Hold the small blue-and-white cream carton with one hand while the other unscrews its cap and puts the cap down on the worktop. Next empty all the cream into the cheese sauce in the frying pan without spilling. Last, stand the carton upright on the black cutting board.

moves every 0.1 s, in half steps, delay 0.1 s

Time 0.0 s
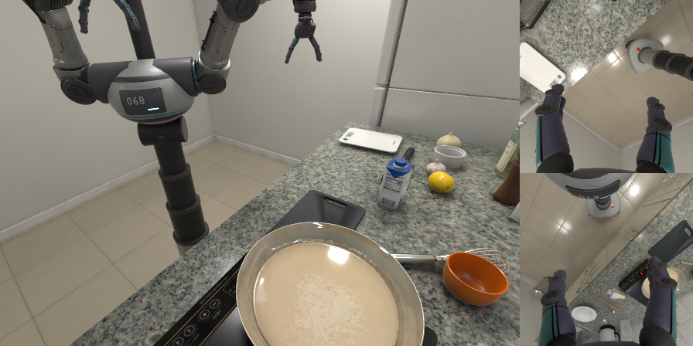C532 R426500394500600500599500512083t500450596i508549597m492549597e382479420 L531528456500600500401500488083t500550596i508451597m492451597e488488422

hold
R500504500 L500504500
R500516500e500516500 L500516500e500516500
R500532500e500534500 L500532500e500534500
R498544500e498542500 L500544500e500544500
R498550500e494540502 L500550500e500544498
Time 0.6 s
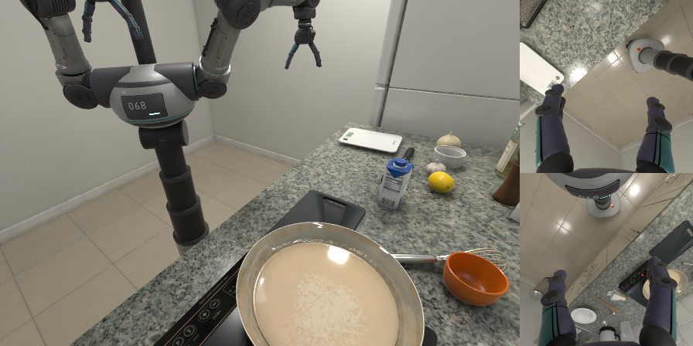C532 R426507394500600500599500512083t500450596i508549597m492549597e382485420 L532534456500600500401500488083t500550596i508451597m492451597e488494422

R500548500e496540502 L498548500e500542498
R500542500e500540500 L498542500e500540500
R500538500e500540500 L500538500e500540502
R500538502e500540500 L500538502e500540502
R500540502e500542500 L500538502e500540500
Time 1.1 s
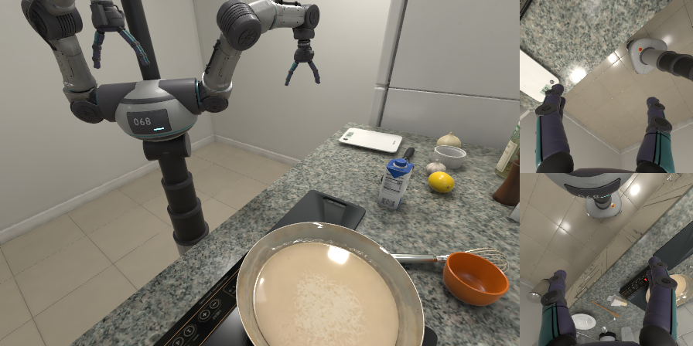C532 R426518394500600500599500512083t500450596i508549597m492549597e382496420 L531546456500600500401500488083t500550596i508451597m492451597e488505422

R500540500e500542500 L500538500e500542500
R500532500e504542498 L500532500e500540502
R500518500e506532498 L500518500e498528502
hold
hold
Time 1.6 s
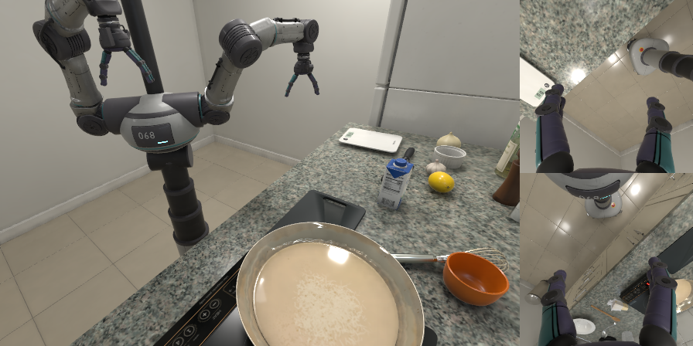C532 R426525394500600500599500512083t500450596i508549597m492549597e382505420 L531553456500600500401500488083t500550596i508451597m492451597e487514422

hold
hold
R500500500500502500500 L500502500502500500500
R502504496500516500500 L504504492508496494500
R504508492500532500500 L511508483519494489500
R511514485500550500500 L520512469531490482500
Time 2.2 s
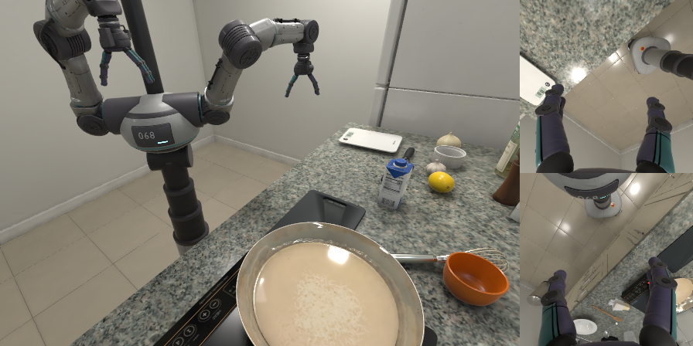C532 R426526393500600500600500504083t500450596i508549597m492549597e383504420 L532553455503600505401503486083t500550596i508451597m492451597e487515418

R515520481500566500500e515508491 L526516461537486474500
R515522481500574500500e513508487 L531520454538484468500
R515522481500576500500e513510487 L535524450536482464500
R515520479500576500500e515510487 L539528444528482459500
R515520479500576500500e515510485 L543528440518482455500
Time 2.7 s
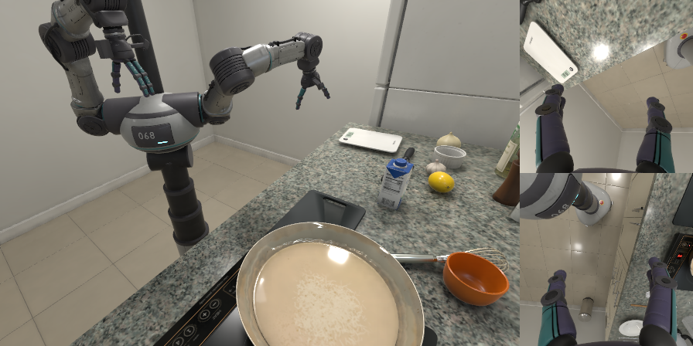C532 R430531388500600500583500444083t500450596i508549597m492549597e387507417 L541559444526589538409536479083t500550596i508451597m492451597e481533400

R515522481500576500500e515512485 L545530438503484450500
R515522481498578500500e515514485 L546530436489488449500
R515522481498578500500e515514487 L543528440476494455500
R515520479500576500500e515514485 L541526448466498460500
R515520479500576500500e517514485 L537524454460500464500
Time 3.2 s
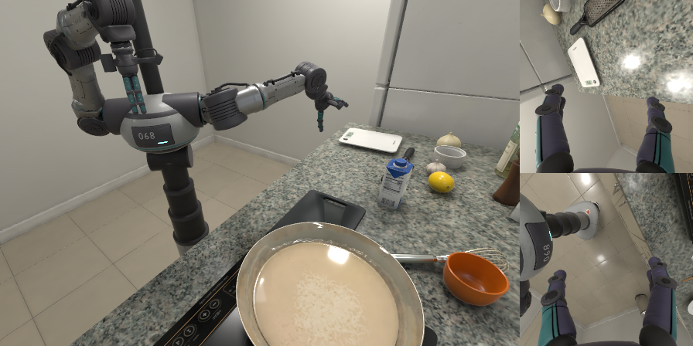C532 R435537382500600500519500402083t500450596i508549597m492549597e392510413 L554567426559573535437568462083t500550596i508451597m492451597e477545393

R515522481500576500500e517516485 L532522458456502470500
R515522481500578500500e519518489 L530518462453506473500
R515520479500578500500e519520487 L528516465451508475500e506484506
R515520481500576500500e517520485 L526516469449510477500e512488507
R515522481498576500500e519520487 L524516471449510481500e518494507
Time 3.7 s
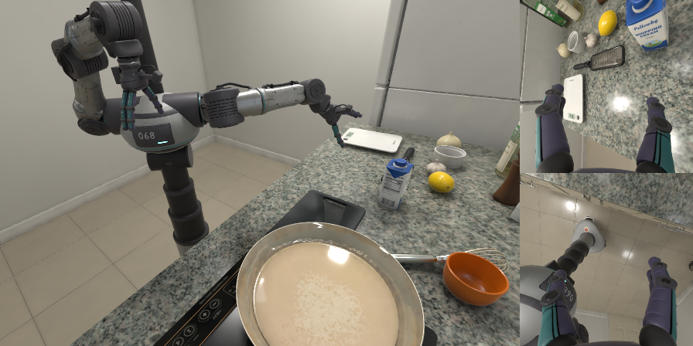C532 R439543377500600500456500410083t500450596i508549597m492549597e397515409 L562572416576565505451562439083t500550596i508451597m492451597e478543394

R515522479498576500500e521524487 L521514473449512483500
R515520479500576500500e521526483 L521514475449512483500
R515520481500576500500e521528483 L521514475449514483500
R515520481500572500500e517532481 L521514475449514483500
R511516485500558500500e511530479 L519512477449516483500
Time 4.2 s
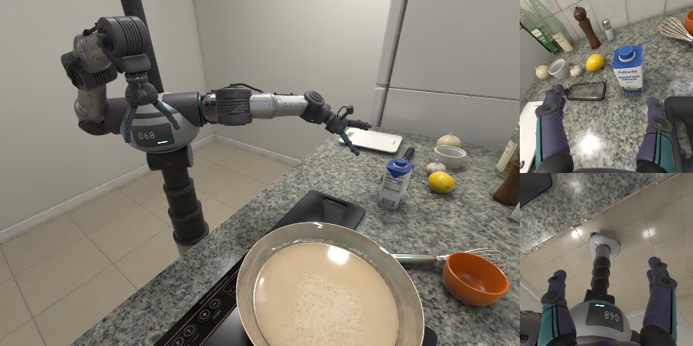C532 R443549371500600500408500460083t500450596i508549597m492549597e402523404 L568576409583546469450535421083t500550596i508451597m492451597e486545396

R509512490500542500500e507526480 L517510479451516485500
R504506494500524500500e503518490 L517510485455516488500e550470539
L515510487459514488500e568420578
L511508485462512490500e565430586
L509506484470512490500e551472565
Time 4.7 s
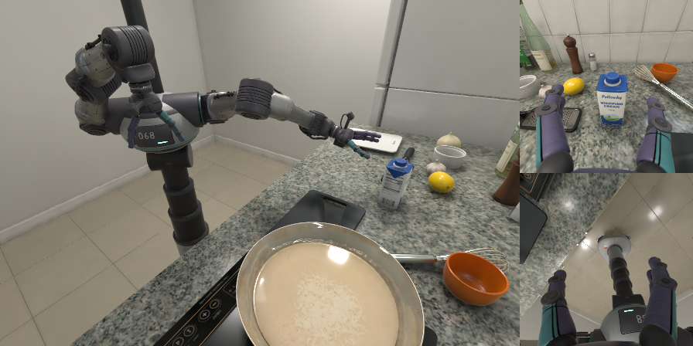C532 R444551369500600500401500486083t500450596i508549597m492549597e403527402 L573579403580514442441505419083t500550596i508451597m492451597e500536410

L507504488480508493500e532496538
hold
hold
hold
hold
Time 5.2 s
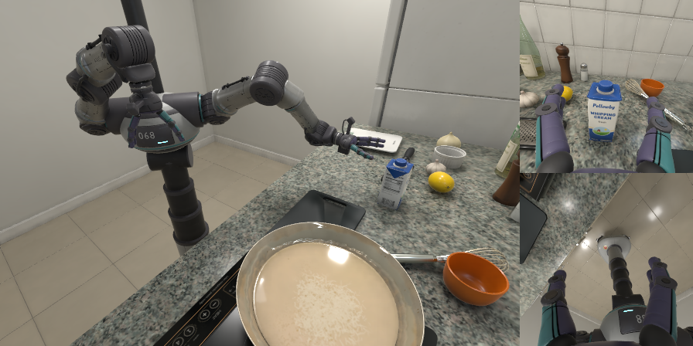C532 R444551369500600500401500486083t500450596i508549597m492549597e403526402 L574579401579507439438500421083t500550596i508451597m492451597e504536415

L513512491500502500500t500498500i500502500m500502500
L525526481500504500500t500495500i500505500m500505500
L535536474500504500500t500495500i500505500m500505500e533532524
L538542470500504500500t500495500i500504500m500504500e538532538
L536540472500504500500t500496500i500504500m500504500e534538536
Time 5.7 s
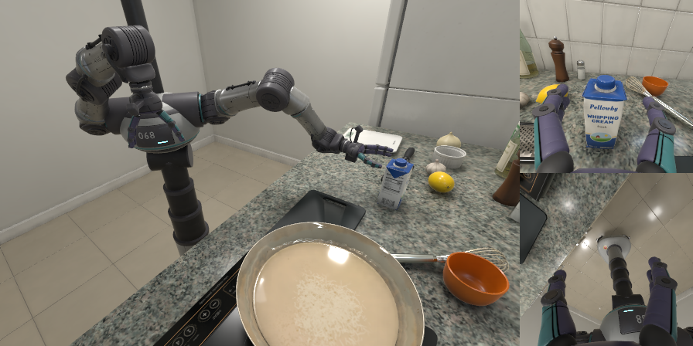C532 R444551369500600500401500486083t500450596i508549597m492549597e403526402 L581586396577507436436500423077t500544596i508456597m492456597e510542419

L531534476t500497500i500504500m500504500e528540530
L525524481t500497500i500504500m500504500e519532521
L517516489t500497500i500504500m500504500e511522515
L508508494i500504500m500504500
Lt500497500i500504500m500504500
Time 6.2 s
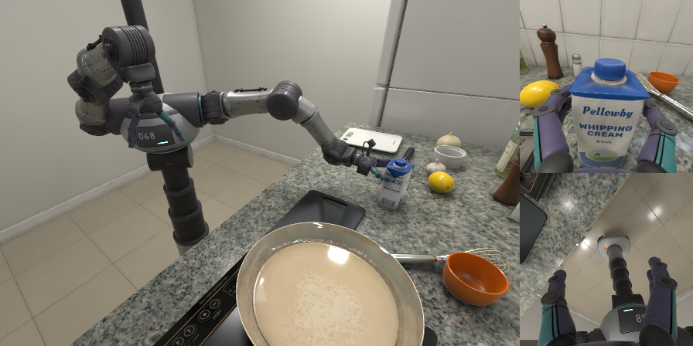C532 R444551369500600500401500486083t500450596i508549597m492549597e404527402 L587592391576507436435500424066t500539596i508462597m492462597e515550424

Li500504500m500504500
Lt500497500i500504500m500504500
Lt500497500i500504500m500504500
Lt500497500i500504500m500504500
Lt500497500i500504500m500504500
Lt500497500i500505500m500505500
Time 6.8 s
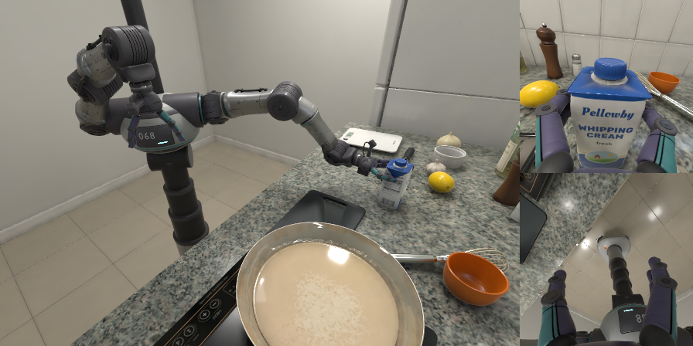C532 R444551369500600500401500486083t500450596i508549597m492549597e404527402 L587592391576507436435500424054t500534596i508469597m492469597e515550424

Lt500496500i500505500
Lt500501500i500500499m500500499
Lt500488499i500508499m500509499
Lt500475495i500518497m500518497
L498494500t500467491i500525495m500525495
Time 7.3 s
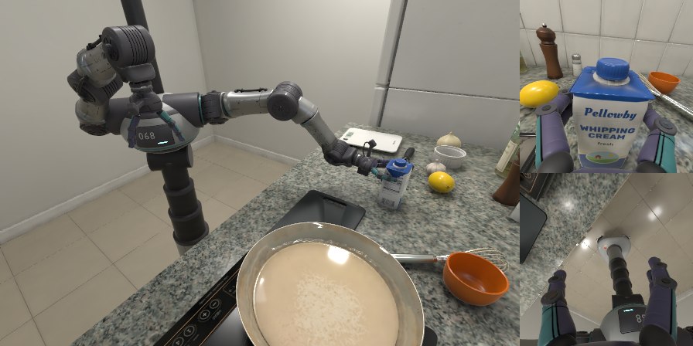C532 R444551369500600500401500486083t500450596i508549597m492549597e404527402 L587592391576507436435500424050t500532596i508471596m492471596e515550424

L498486500t500469491e502486508
L500476500t500468490i500527493m500528493e501478514
L500470502m500527493e499474514
L500468500e496476504
L498472500
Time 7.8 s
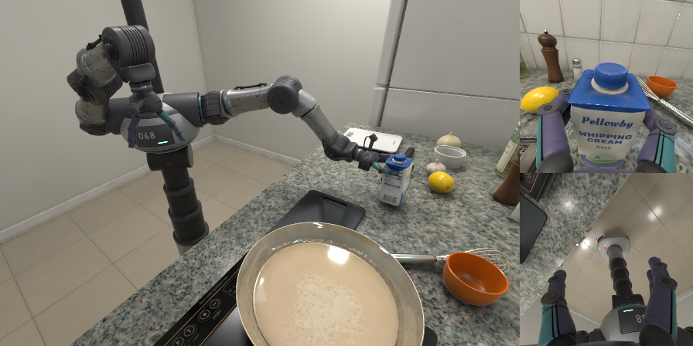C532 R444551369500600500401500486083t500450596i508549597m492549597e404527402 L587587391576507436435500424048t500531596i508472596m492471597e515545426

L498482500
hold
hold
hold
Rt500503500i500497500m500497500 L484496499500506500500
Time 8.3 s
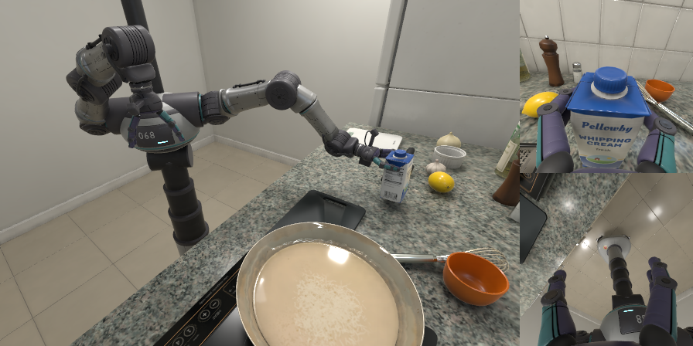C532 R444551369500600500401500486083t500450596i508549597m492549597e403526402 L586584391576507435435500424048t500531596i508472596m492471597e514543426

Rt500507500i500493500m500493500 L464492496500514500500
Rt500510500i500490500m500490500 L442488493502524500500
Rt500511500i500490500m500490500 L424484492502532500500
Rt500509500i500490500m500490500 L414482489502536502500
Rt500507500i500489500m500489500 L411482487502536502500
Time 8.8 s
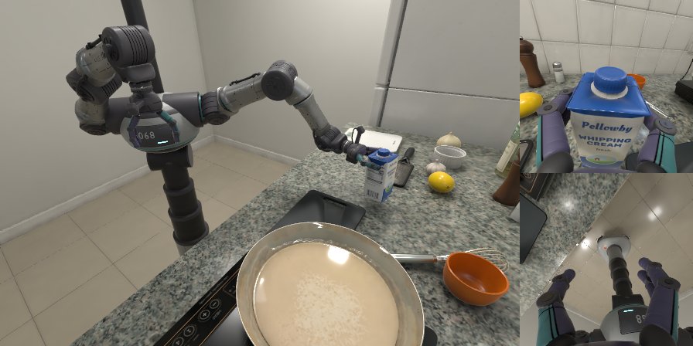C532 R444551369500600500401500486059t500464596i508535597m492535597e403526402 L568581389557509418418500443048t500531596i508472596m492471597e510534426

Rt500505500i500489500m500489500 L409484487502538500500
Rt500505500i500496500m500496500 L408486489502538500500
Rt500506500i500496500m500496500 L408488489502538500500
Rt500501500i500499500m500499500 L409492487502538500500
Rt500505500i500492499m500492499 L411496487502538500500
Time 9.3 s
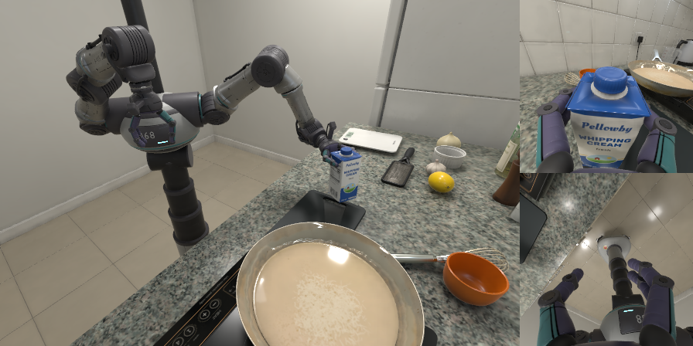C532 R444551369500600500401500486045t500470597i508527597m492527597e403526402 L545578386529510405404501471048t500531596i508472596m492471597e504526425

Rt500498500i500499500m500499500 L411498487502538502500e481488485
Rt500501500 L409498487502538502500e479490483
Rt500503499i500499500m500499500 L409498487502538500500e479490485
Rt500515497i500490498m500490498 L411498487502538500500e479490485
Rt500500499i500501500m500501500 L411500487502538500500e479492483
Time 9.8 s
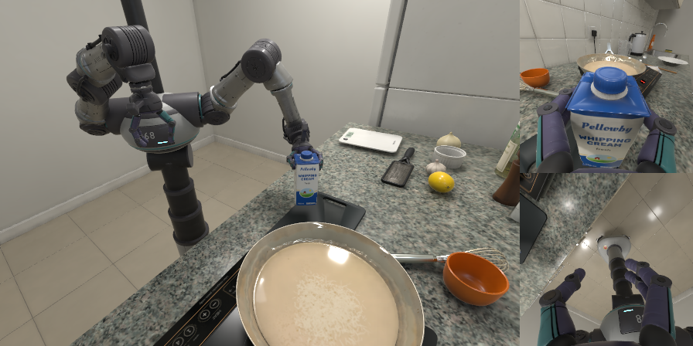C532 R444551369500600500401500486030t500478595i508520596m492520596e404527402 L518578382491513401400500509048t500531596i508472596m492471597e499523421

Rt500501500i500501500m500501500 L409500487502538500500e477492483
Rt500495501i500505501m500505501 L409498487502538502500e475492483
Ri500503500m500503500 L411498487502536502500e473492481
L411500487502536500500e471494478
L409500487502538500500e467494478
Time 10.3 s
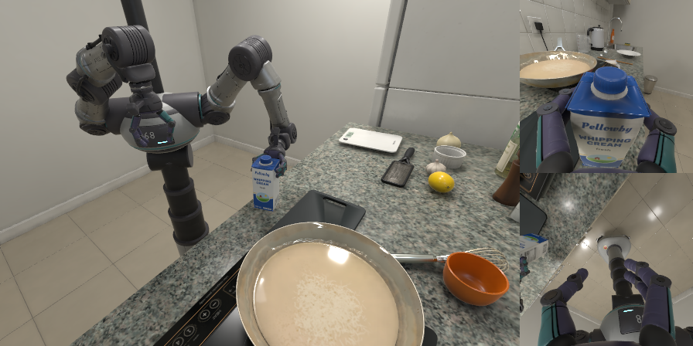C532 R444551369500600500401500486039t500474596i508525597m492525597e403526402 L495578379461514409408499539048t500531596i508472596m492471597e492520416

L409498485502538500500e465494480
L409498485502538500500e463494480
L409498487502538500500e461496480
L409498487502538502500e459498478
L411500485502536502500e457500480
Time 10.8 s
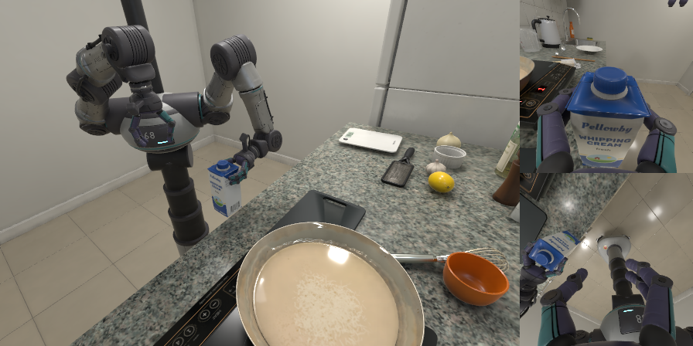C532 R444551369500600500401500486040t500474596i508525597m492525597e403526402 L467578375429515431430497571048t500531596i508472596m492471597e481519410

L413500485502536500500e455502482
L419498488502534500500e457502484
L436498491502526500500
L456500494500518500500
L476500497500510500500
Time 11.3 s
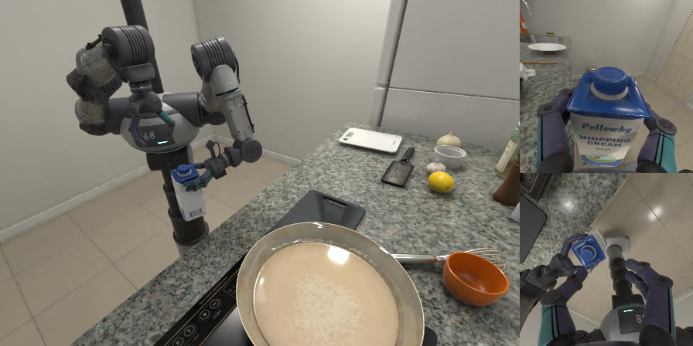C532 R444551369500600500401500486040t500474596i508525597m492525597e404527402 L451578372415516449448496585048t500531596i508472596m492471597e472520406

L492498500
hold
hold
hold
hold
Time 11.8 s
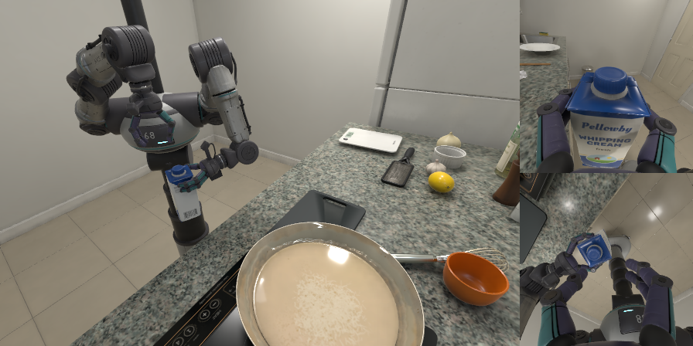C532 R444551369500600500401500486040t500474596i508525597m492525597e404527402 L450578372414516451450496586048t500531596i508472596m492471597e471519406

hold
R500502502
R500516502
R500532500
R498544500
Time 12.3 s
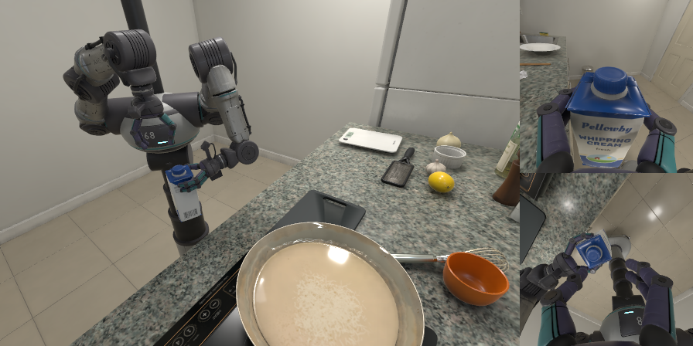C532 R444554369500600500401500486040t500474596i508525597m492525597e401525401 L450578372414516451450496586048t500531596i508472596m492471597e471519406

R500546502
R500538502
R500528500
R498516500
hold
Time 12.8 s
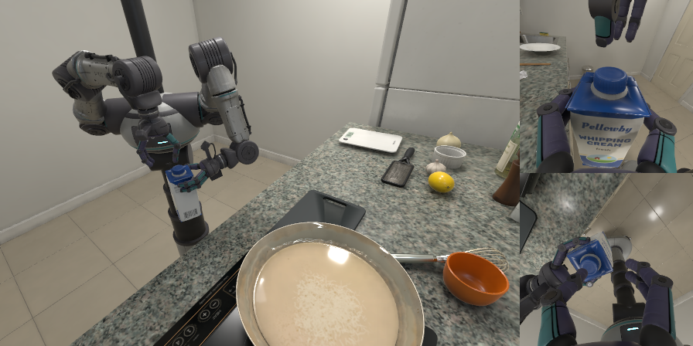C532 R444563369500600500401500486040t500474596i508525597m492525597e398524400 L450578372414516451450496586048t500531596i508472596m492471597e471519406

hold
hold
R512504505t500502500i500498500m500498500
R522510509t500507499i500495499m500495499
R527514512t500502500i500499500m500499500
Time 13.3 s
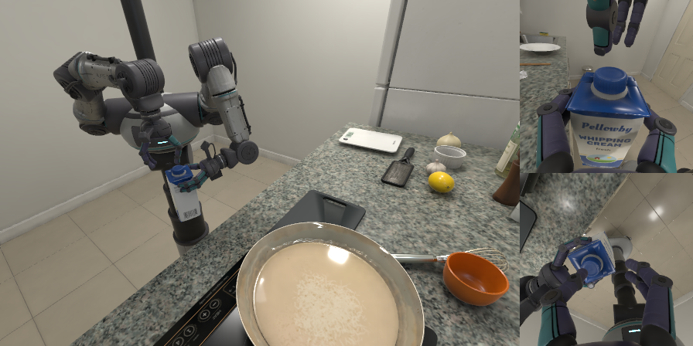C532 R446565370500600500401500486036t500476596i508524597m492524597e400525400 L450578372414516451450496586048t500531596i508472596m492471597e471519406

R525516511t500499500
R518522509
R508524504
R504516502
hold
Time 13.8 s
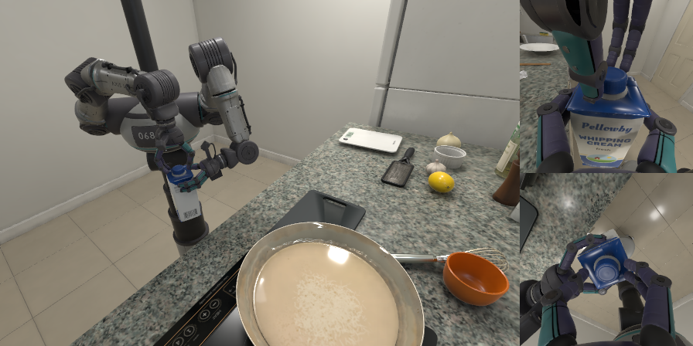C532 R450570372500600500401500486037t500475596i508524597m492524597e403527401 L450578372414516451450496586048t500531596i508472596m492471597e471519406

hold
hold
hold
R500498500506500502500t500503500i500497500m500497500e501516488
R500498500510500503500t500505500i500495500m500495500e505528480
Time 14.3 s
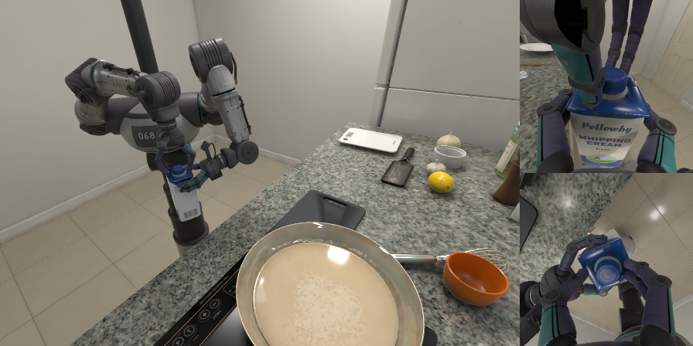C532 R451570372499600503401499486035t500477596i508523597m492523597e403529400 L450578372414516451449496586048t500531596i508472596m492471597e471519406

R498500498508500502500t500505500i500495500m500495500
Rt500505500i500495500m500495500
R500498502t500505500i500495500m500495500
Rt500505500i500495500m500495500
Rt500505500i500495500m500497500
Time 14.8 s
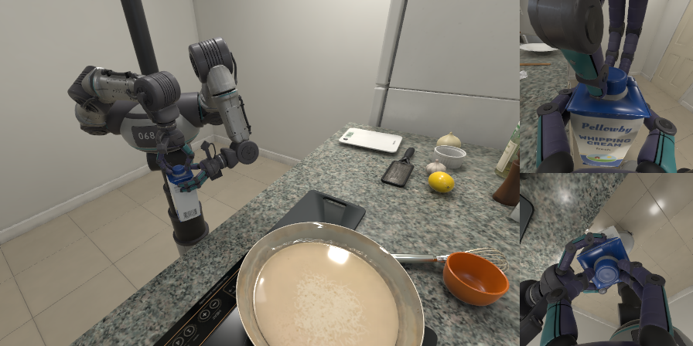C532 R451570372498600505401499485023t500483596i508516597m492517597e404531398 L450578372414516451450496586048t500531596i508472596m492471597e471519406

Rt500501500i500499500m500498500
Rt500512496i500491497m500490497
Rt500522489i500483493m500481493
Rt500528482i500477489m500476489
Rt500527483
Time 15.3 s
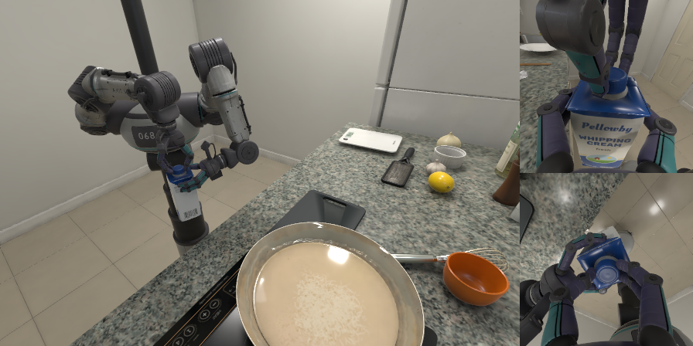C532 R451570372498600505401499486019t500486595i508515596m492517597e404531398 L450578372414516451450496586048t500531596i508472596m492471596e471519406

Ri500477489m500475488
hold
hold
hold
R500498502500482498500
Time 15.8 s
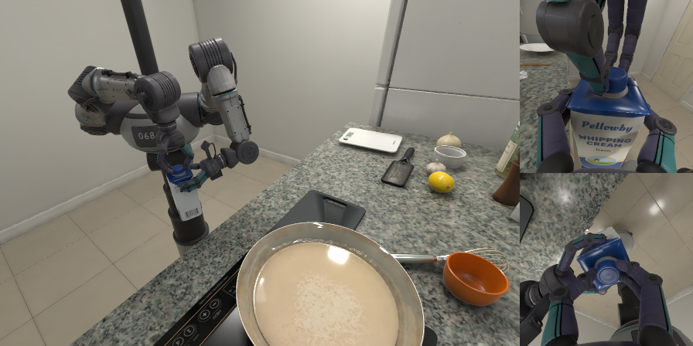C532 R451570372498600505401499484018t500486595i508515596m492516597e404531398 L450578372414516451450496586048t500531596i508472596m492471596e471519406

R500498502500462498500
R500498502502450498500
R500498502502444496500
R500498502500440496500
R498498502500438496500
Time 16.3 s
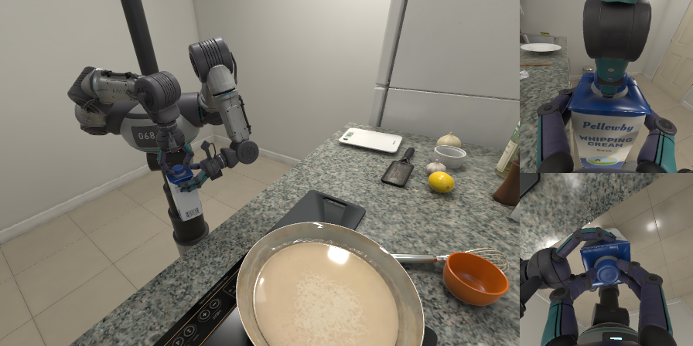C532 R450570372498600505420501440018t500486595i508516597m492515597e404532398 L450578372415516450449496586048t500531596i508472596m492472596e471519406

R498498502502434496500
R500498500502436496500
R500498500500458498500t500526484i500475488m500477489
R500498500500482498500
Re496504494
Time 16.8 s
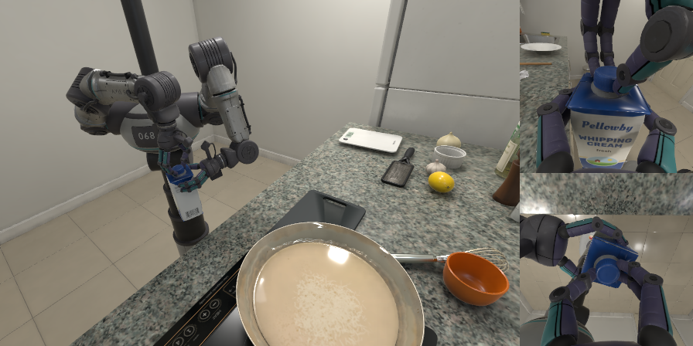C532 R450570372498600505447504415018t500486595i508515596m492515597e403532397 L450578372415516450449496586048t500531596i508472596m492472596e471519406

hold
hold
R500498500500466498500
R498498502500430496500
R498498500502406496500
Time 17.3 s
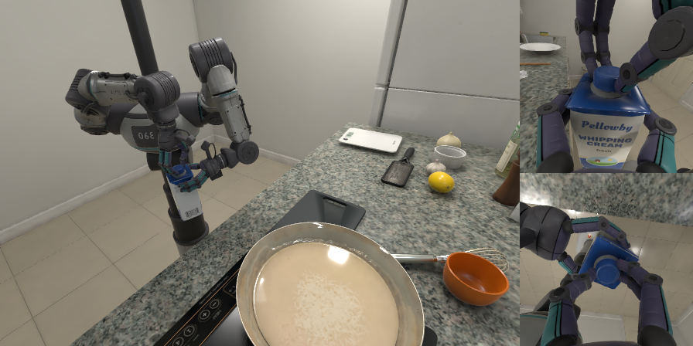C532 R450570372498600505479504402018t500486595i508515596m492515597e402532396 L450578372414516451449496586048t500531596i508472596m492472596e471519406

R498498500502394494500
R500498500502388494500
R498498500502388494500e497512490
R498498500502388494500
R498498500502388494500
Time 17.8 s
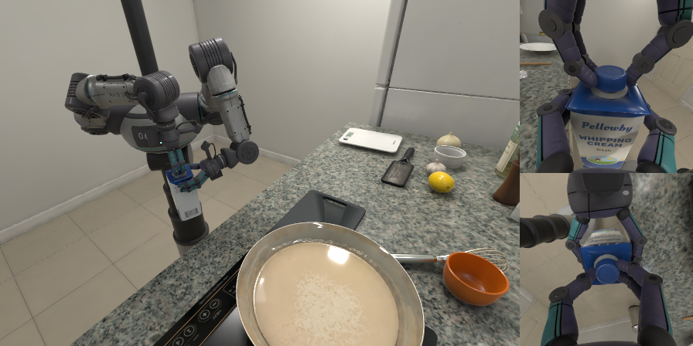C532 R450569372498600505573505432018t500485595i508515596m492515597e401534394 L450578372414516451449496586048t500531596i508472596m492472596e471519406

R498496500502388494500
R498496498502388494500
R500498498502388494500
R500498498502388496500
R500498500502388496500e502512496
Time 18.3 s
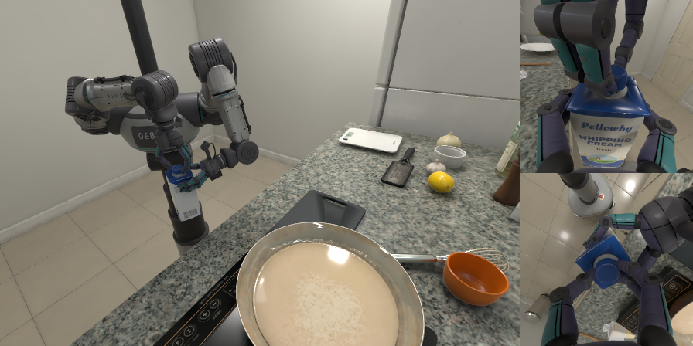C532 R450569372498600505598501518018t500485595i508515596m492515597e401535394 L450578372414516451449496586048t500531596i508472596m492472596e471519406

R500498500502388494500
R500498498502388494500
R500496498502388494500
R500496500502388494500
R500498500500388494500e504508496
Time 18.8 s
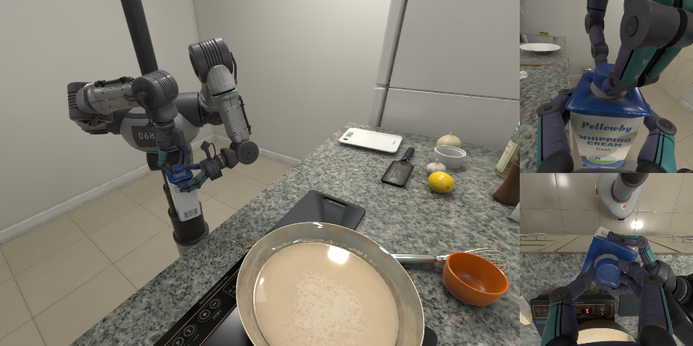C532 R450569372498600506535495594018t500485595i508515596m492515597e402537393 L450578372414516451449496586048t500531596i508472596m492471596e471519406

R500498500500388494500
R502496500502388494500
R502496500502388494500
R502496500500396494500
R500494500500434496500
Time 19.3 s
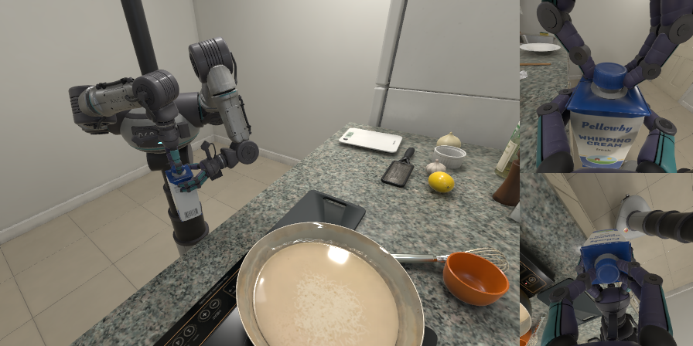C532 R450569371498600506439494579018t500485595i508515596m492515597e403539393 L450578372414516451449496586048t500531596i508472596m492472596e471519406

R500492500
R500486500500496500500
R500480500
R500478502
R498480502
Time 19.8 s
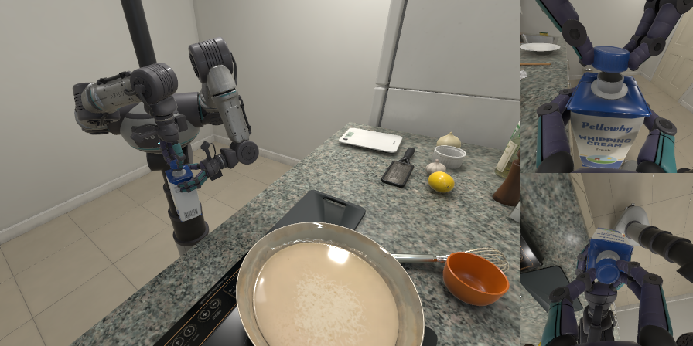C532 R450565371498600506430495572018t500485595i508515596m492515597e405537395 L450578372414516451450496586048t500531596i508472596m492472596e471519406

hold
R500496500
hold
hold
hold
